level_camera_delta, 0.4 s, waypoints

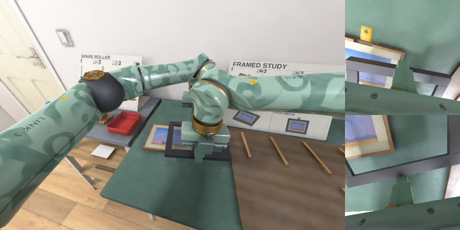R 78 307 207, 0 100 -2, 100 0 -9, 0. L 93 302 391, 0 100 3, 99 0 -10, 0. Base. Camera 368, 0 58 81, 100 0 0

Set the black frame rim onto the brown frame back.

R501499503502500500500 L501500495498500500500 B504507504
